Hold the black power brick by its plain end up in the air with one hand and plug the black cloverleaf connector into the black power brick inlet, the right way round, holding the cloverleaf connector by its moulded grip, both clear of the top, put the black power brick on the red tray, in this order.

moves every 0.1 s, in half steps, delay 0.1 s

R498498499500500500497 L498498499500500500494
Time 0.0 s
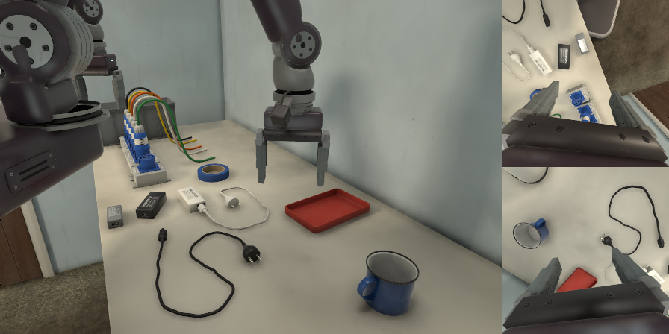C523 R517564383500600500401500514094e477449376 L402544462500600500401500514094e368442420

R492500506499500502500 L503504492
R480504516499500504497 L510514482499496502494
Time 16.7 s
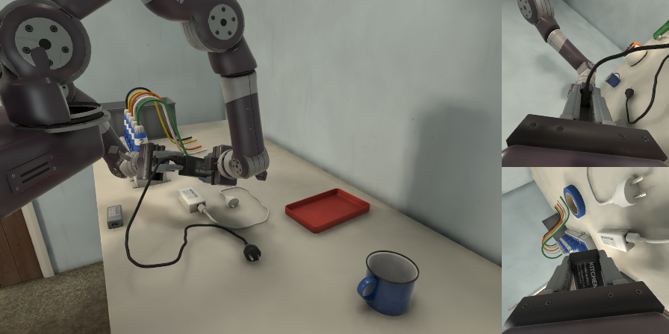C523 R468586453449540576494587451050e483496399 L455571435582476449495587451021e383527437

L500500500500500500525
hold
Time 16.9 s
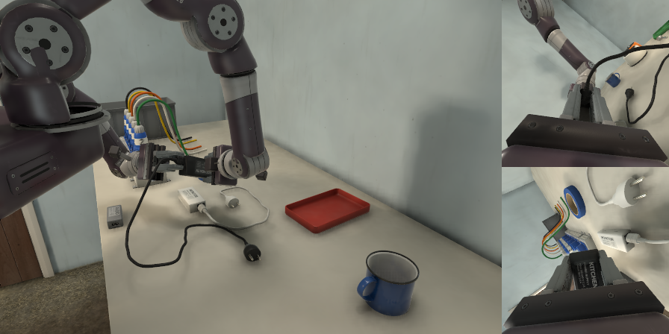C523 R469586453450540577494587451050e483496399 L455571435582475448495587451021e383528437

L498498499
hold
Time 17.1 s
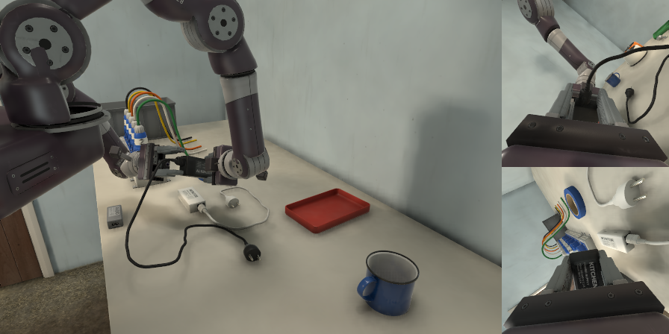C523 R469586453450540577495587451050e483496399 L455571435582476449495587451046e383528437

L494498500
L481502506
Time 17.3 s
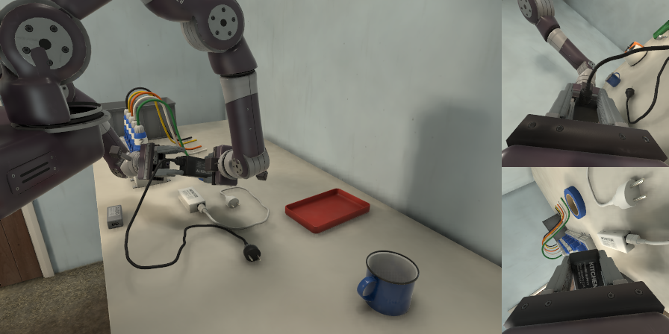C523 R469586453450540577495587451050e483496399 L455571435582476449495587451046e383528437

R499496497 L466508518
R506492496498506499500 L445514532
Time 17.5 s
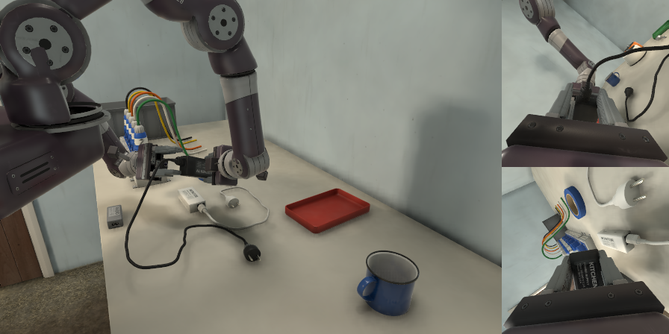C523 R469586453450540577495587451050e483496399 L453572436582476449495587451046e382528437

R517486493497512495500 L432516541
R530478485497520491500 L440514535
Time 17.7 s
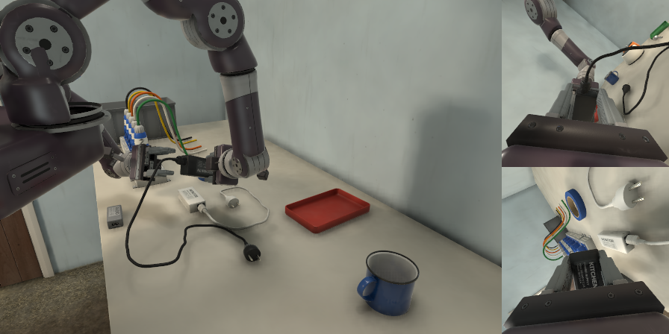C523 R470586452453541578494587450050e483495398 L446574441582476449495587451046e379530440

R542470480494528485500 L456510523
R550468477493530483500 L478504509
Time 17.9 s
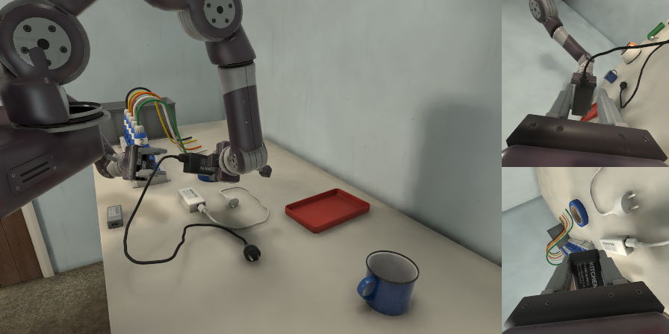C523 R474583451462544581494586450050e482492396 L440576445582476449495587451046e374532442

R552470477492528480500 L494498500
R554470478491528478500
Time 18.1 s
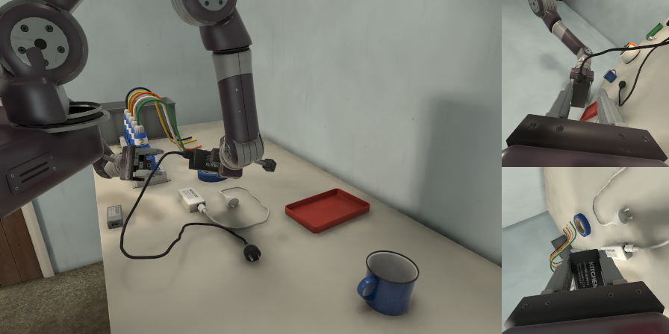C523 R480580448475549584494585448050e481486393 L439576446582476449495587451046e372533443

R551470479489526475500
R549470480488522473500 L496498499
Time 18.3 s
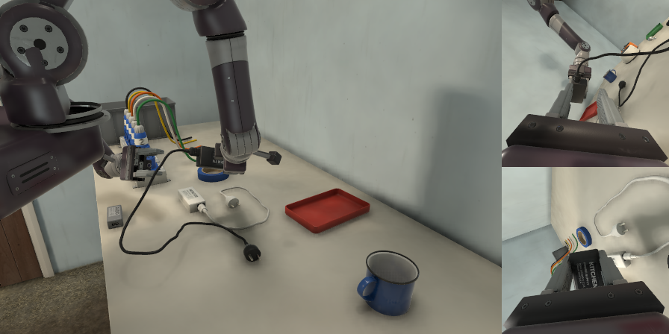C523 R487577446489554584496584445050e478480390 L439576445582476449495587451046e372533443

R549472480489520471500
R549472480487518470500
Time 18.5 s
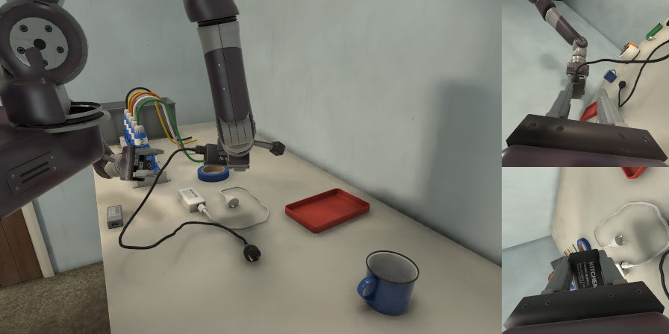C523 R492574444501558581501581442050e475475388 L439576445582476449495587451046e372533443

R549472478485516470500
R549474480482514471500
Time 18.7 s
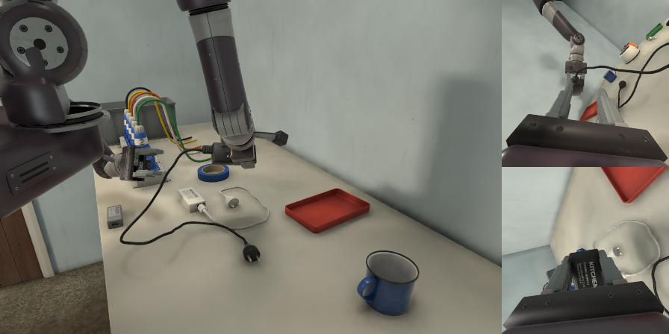C523 R498572442514561578506578438050e471471387 L439576445582476449495587451046e372533443

R549476480480512470500
R550474483478510470500
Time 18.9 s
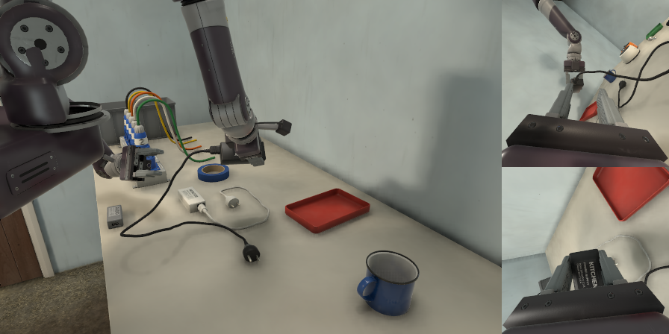C523 R504570440525564572512572432050e468468386 L439576445582476449495587451046e372533443

R550474483476510471500e478480503
R552474484475508475500e487480506
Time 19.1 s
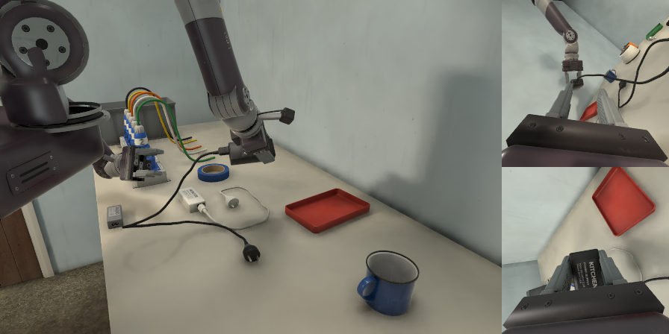C523 R510567438535567566517564425050e464466386 L439576445582476449495587451046e372533443

R556476483472506476500e493484508
R560478484470506477500e495492509
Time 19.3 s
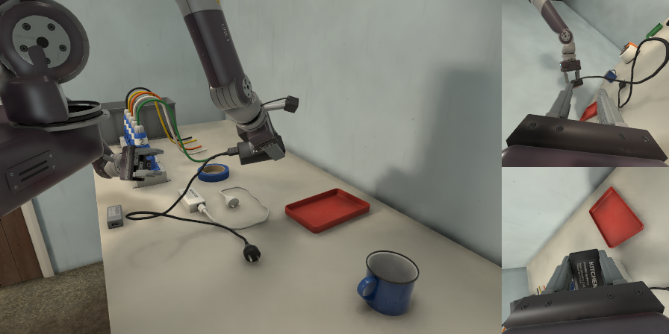C523 R516565436543569558521555419050e463464386 L439576445582476449495587451046e372533443

R563478487468504481500
R573480490466502489500
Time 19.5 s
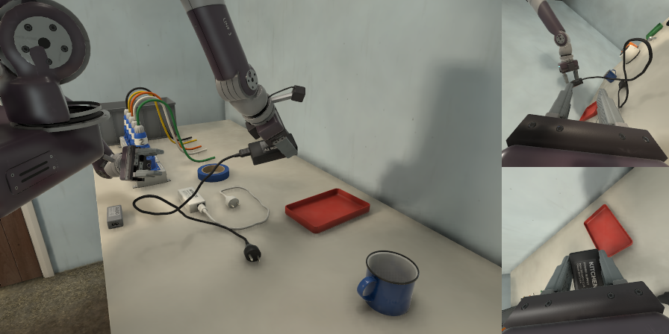C523 R523564434550572549524543413050e462463387 L439576445582476449495587451046e372533443

R577484496466500495500
R572492505474500502500
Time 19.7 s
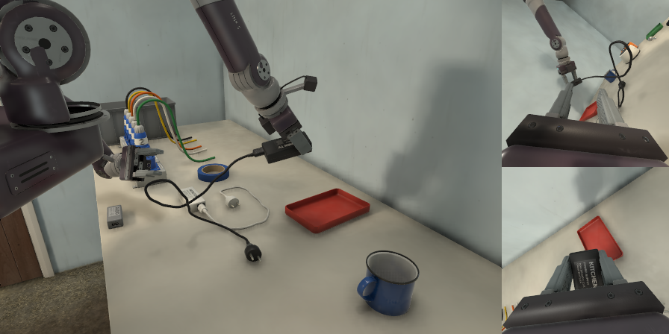C523 R531562434552576539525530408050e463463388 L439576445582476449495587451046e372533443

R564500511483500507500
R557504513487498508500
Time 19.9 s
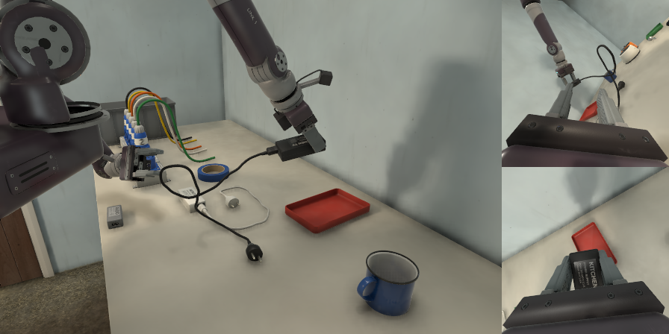C523 R539562435550580532525522406050e468464391 L439576445582476449495587451046e372533443

R546506513489498507500
R530506512494500506500
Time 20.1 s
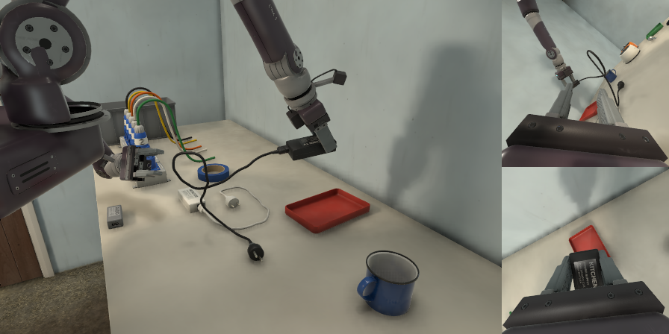C523 R545563436547583529525518405050e477462395 L439576445582476449495587451046e372533443

R519504513496500505500
R515506513497500503500
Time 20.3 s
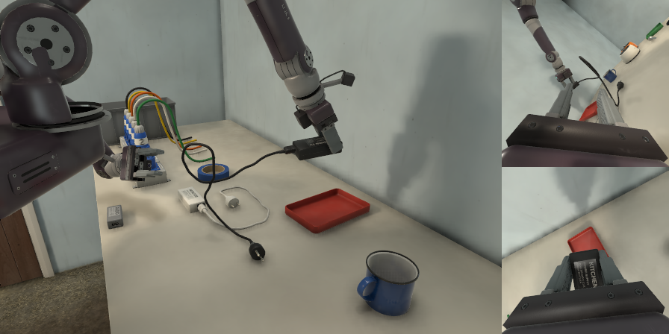C523 R549565438545585527524517404050e483461399 L439576445582476449495587451046e372533443

R516510509497500503500
R516512509496500505500
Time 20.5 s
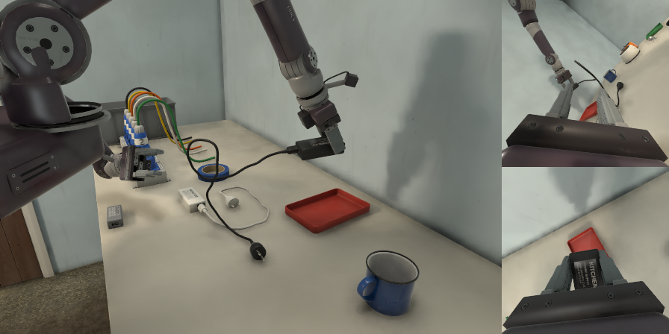C523 R551566439544586525524516404050e486461401 L439576445582476449495587451046e372533443

R513512513497498508500
R514508515499496508500
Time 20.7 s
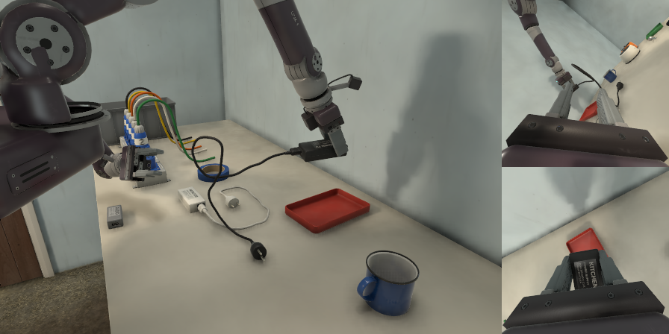C523 R553568440543587523524514404050e489463403 L439576445582476449495587451046e372533443

R524522529494498506500
R537544546484500503500
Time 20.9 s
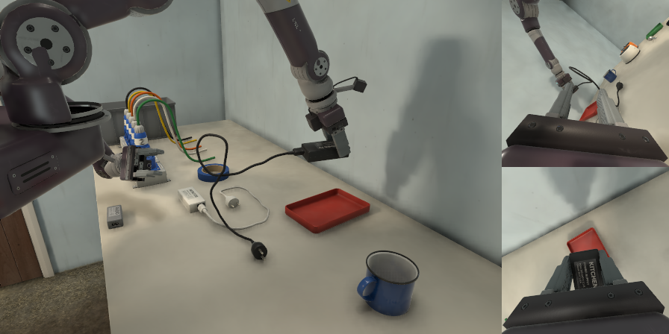C523 R555570443539589523524514404050e490466404 L439576445582476449495587451046e372533443

R537562546482500498500
R526570536484500492500
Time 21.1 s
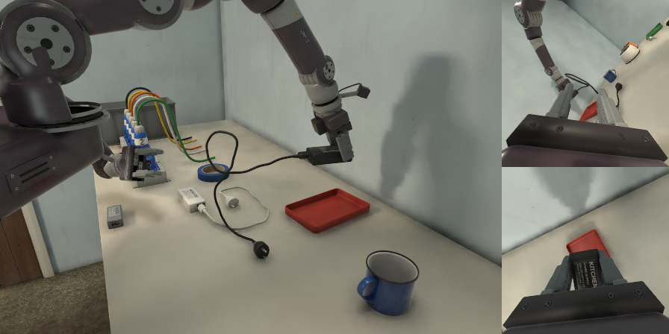C523 R560576448538591517524508403050e492475408 L439576445582476449495587451046e372533443

R513576519490500492500
R503582505495500496500
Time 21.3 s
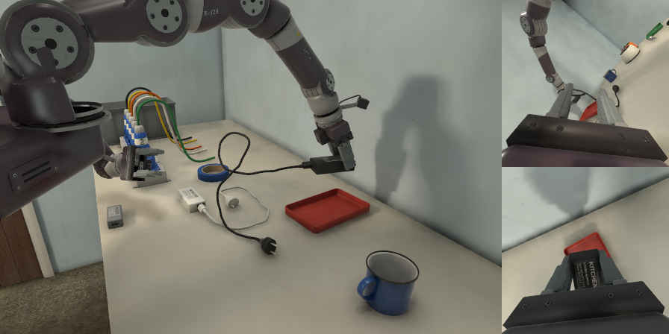C523 R562585452540591512525502403050e494486412 L439576446582476449495587451046e372533443

R499568497
R497544497
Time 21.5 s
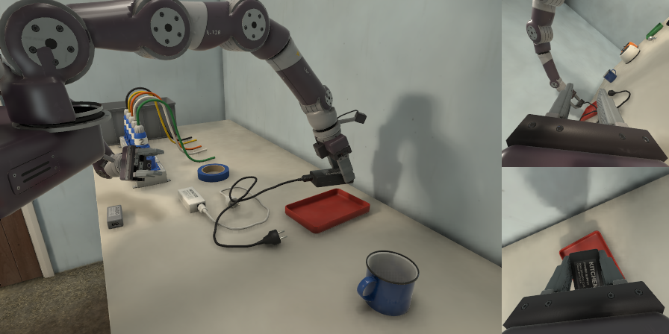C523 R562595452541591510525500403050e494496414 L439576445582476449495587451046e372533443

R496522499
R496506499
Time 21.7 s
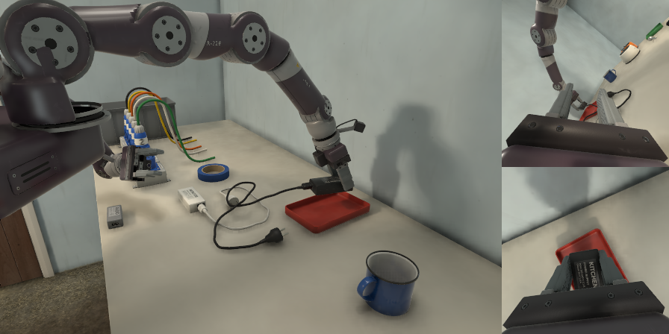C523 R563599452541591511525500403050e494502414 L439576445582476449495587451046e372533443

hold
R497496497
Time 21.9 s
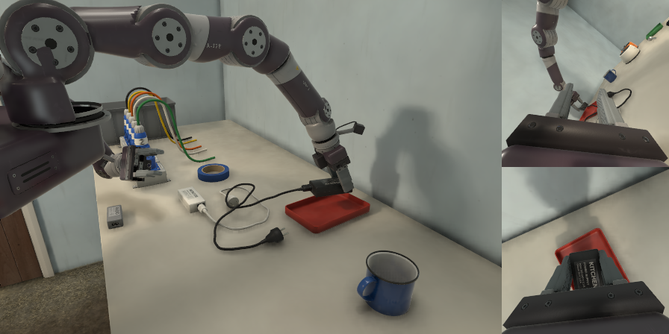C523 R562600452541591511525500403050e494503414 L439576445582476449495587451046e372533443

hold
hold
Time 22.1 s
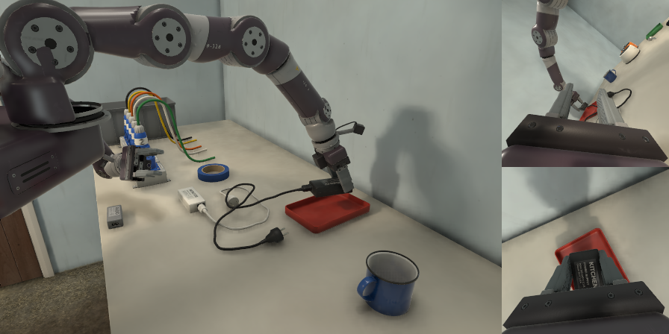C523 R563600452541591511525500403050e494503414 L439576445582476449495587451046e372533443

hold
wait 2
R495492496
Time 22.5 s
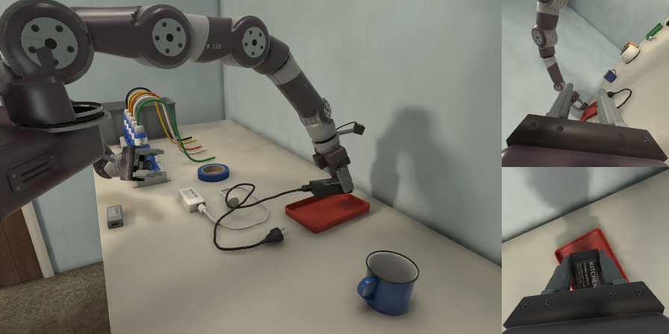C523 R563600452541591511525500403050e494504414 L439576445582476449495587451046e372533443

hold
hold
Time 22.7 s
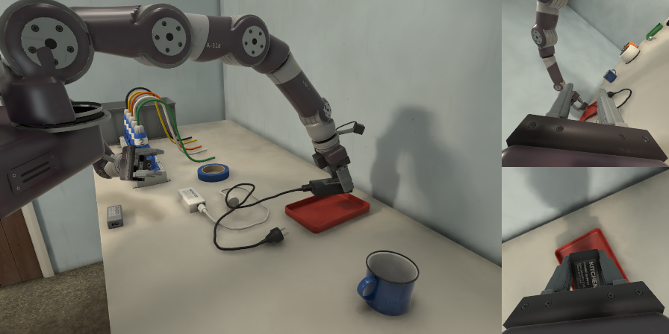C523 R563599452541590511525500403050e494503414 L439576445582476449495587451046e372533443

hold
R494508498
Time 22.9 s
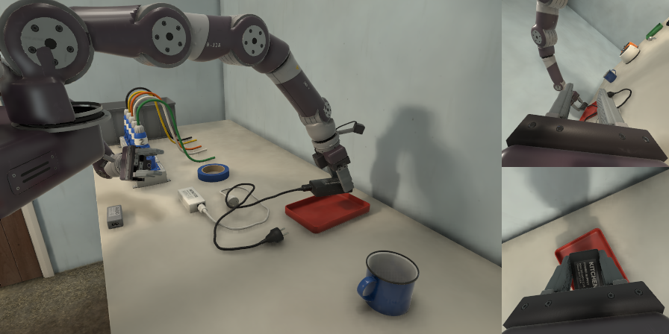C523 R563600452541590511525500403050e494503414 L439576445582476449495587451046e372533443

R495524496
R497538497500498500500
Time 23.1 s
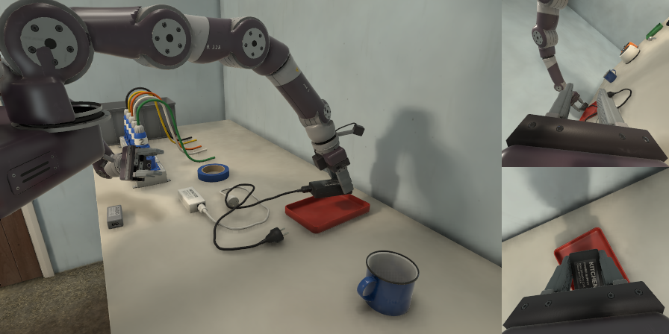C523 R562602452541591510525500403050e494504414 L439576445582476449495587451046e372533443

R495546496
R495540496
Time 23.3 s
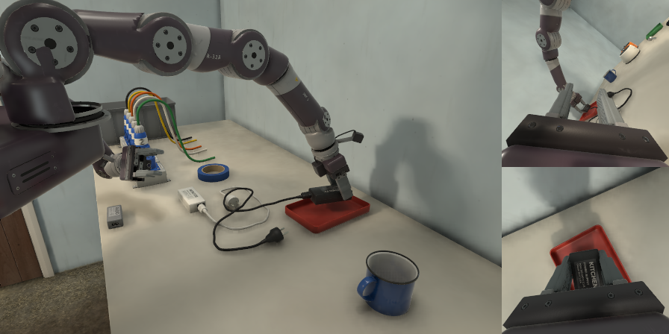C523 R562607452541591511525500403050e494509414 L439576445582476449495587451046e372533443

R497530497
R497518497
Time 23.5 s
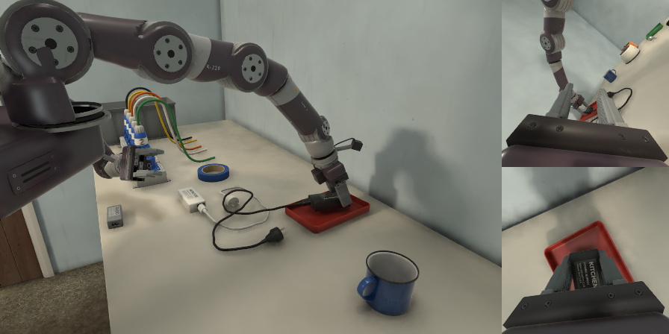C523 R562612452541591511525500403050e494515413 L439576445582476449495587451046e372533443

R497510497501500498514
hold
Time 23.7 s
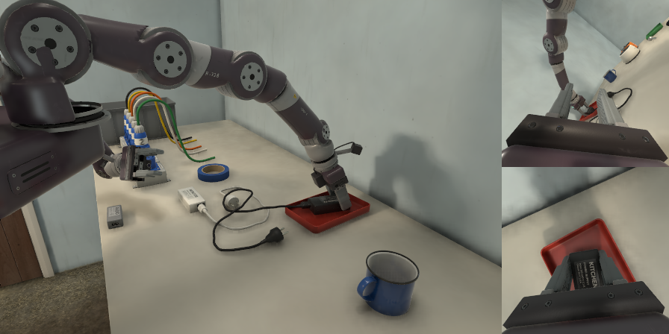C523 R562613452541591511525500403054e493519413 L439576445582476449495587451046e372533443

R496502499
hold
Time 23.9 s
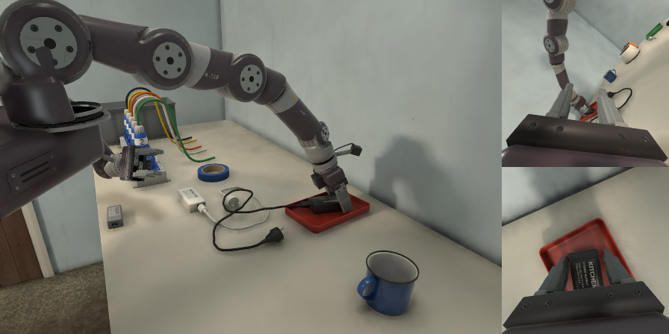C523 R562614452541591511525500403064e493520413 L439576445582476449495587451046e372533443

hold
hold
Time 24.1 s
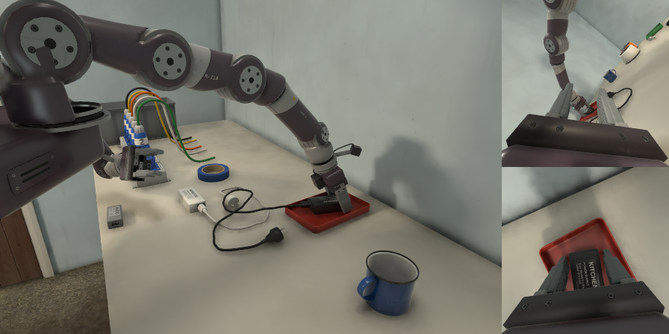C523 R562614452541590511525500403064e493520413 L439576445582476449495587451046e372533443

R495482496
R491466495
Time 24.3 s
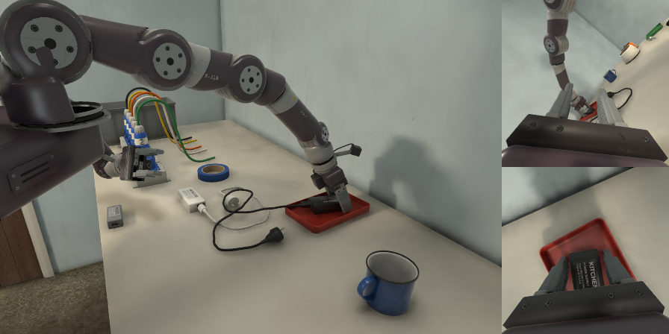C523 R562614452541590511525500403064e493520413 L439576445582476449495587451046e372533443

R487444496
R481426494
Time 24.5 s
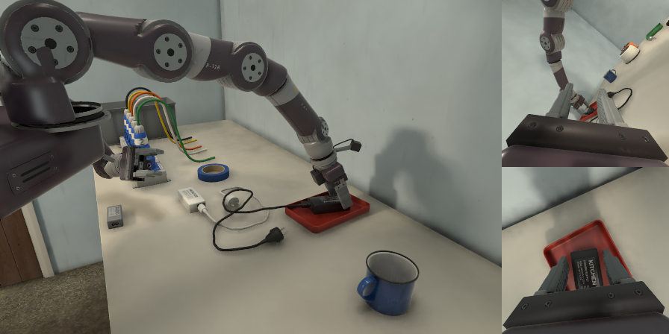C523 R561610451542590511526500403064e493515414 L439576445582476449495587451046e372533443

R477408492
R475402492
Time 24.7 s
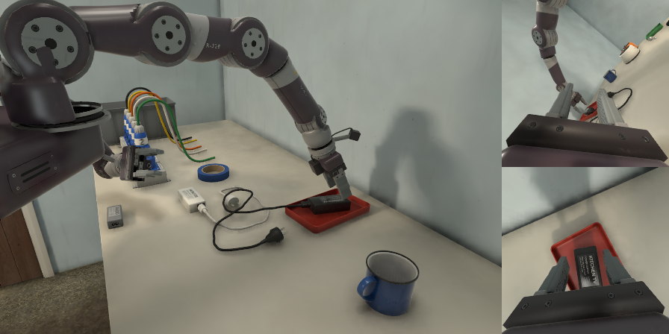C523 R560601451542590511526500403064e494504414 L439576445582476449495587451046e372533443

R477418492
R483442494
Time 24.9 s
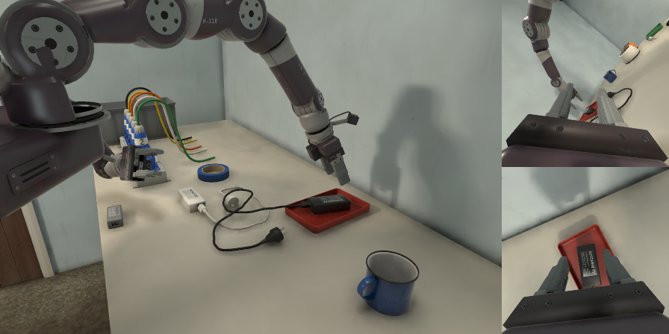C523 R557591451542590511526500403064e493492414 L439576445582476449495587451046e372533443

R489470496
hold
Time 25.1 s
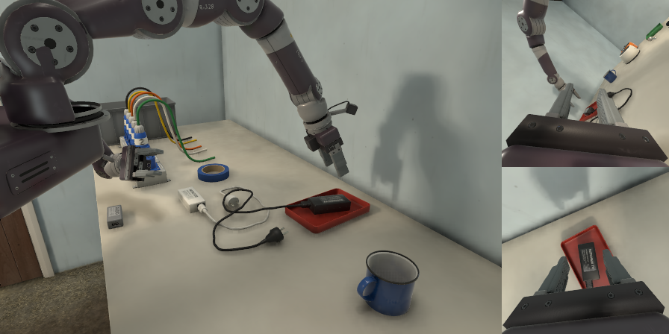C523 R556586450542590511526500403064e492485414 L439576445582476449495587451046e372533443

R497498497
hold
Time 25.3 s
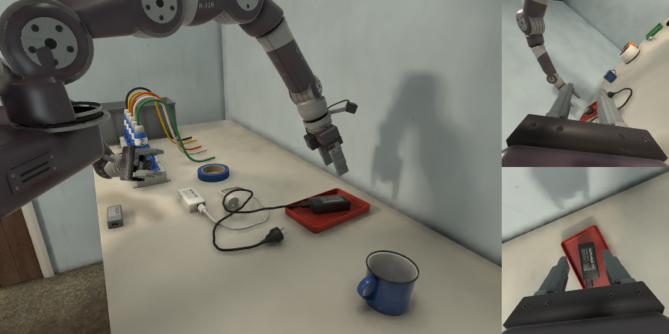C523 R556586450541590511525500403064e492484414 L439576445582476449495587451046e372533443

hold
hold
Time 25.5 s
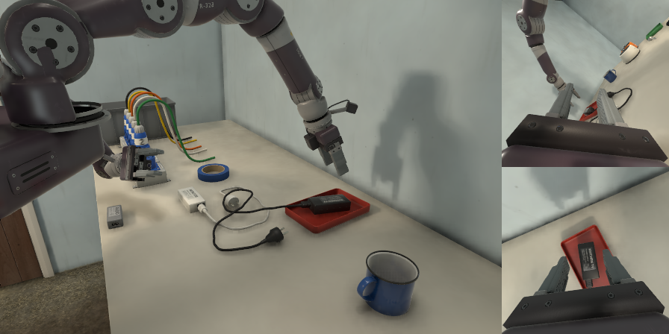C523 R556586450541590511525500403064e492484414 L439576445582476449495587451046e372533443

hold
hold
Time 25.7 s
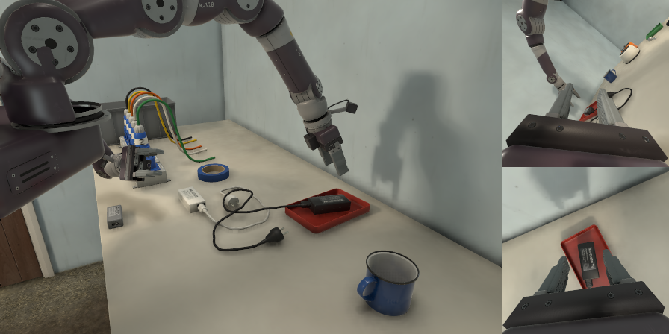C523 R556586450541590511525500403064e492484414 L439576445582476449495587451046e372533443

hold
hold
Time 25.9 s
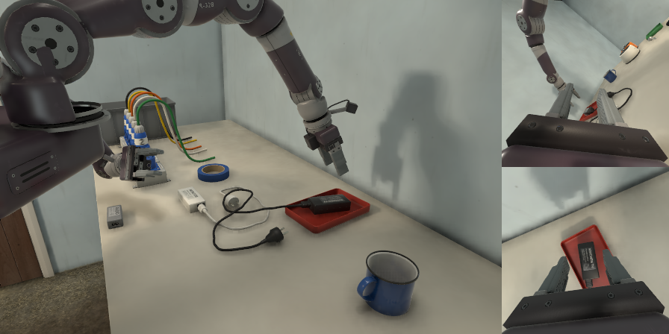C523 R556586450541590511525500403064e492484414 L439576445582476449495587451046e372533443

hold
hold
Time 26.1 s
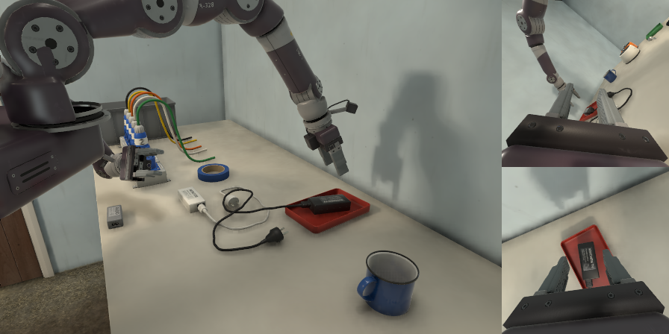C523 R556586450541590511525500403064e492484414 L439576445582476449495587451046e372533443

done
